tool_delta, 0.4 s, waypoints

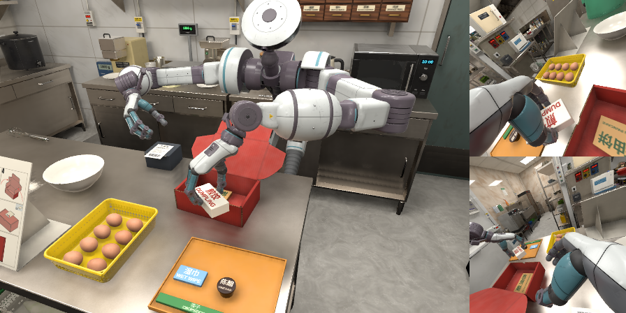R -306 439 1023, 75 59 -30, -39 3 -92, 72, tips 22 12 153, 30 105 154, 5 104 155. L -89 517 710, 0 100 0, 85 0 53, 53, tips 22 -21 154, 30 -94 155, 6 -94 155. Base. Camera 1464, -1 49 87, 100 2 0

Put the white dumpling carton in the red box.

R500500500500500500499t500500500i500501500m501500500 L557540499500500554485t501485498i500510499m500506499 B500500500
